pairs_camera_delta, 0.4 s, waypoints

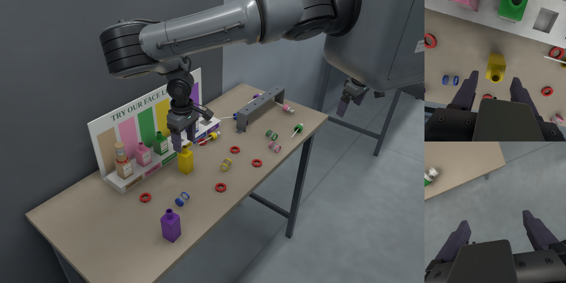R 517 -130 1290, -2 66 75, 78 -46 42, 94. L -90 4 1104, 0 80 61, 59 -49 64, 58. Base. Camera 1611, 0 -80 -60

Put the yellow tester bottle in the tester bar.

R: position x=+0 y=+0 z=+0 | L: position x=+1 y=+33 z=+26 rotation rx=-0.1 ry=-1.1 rz=-0.9
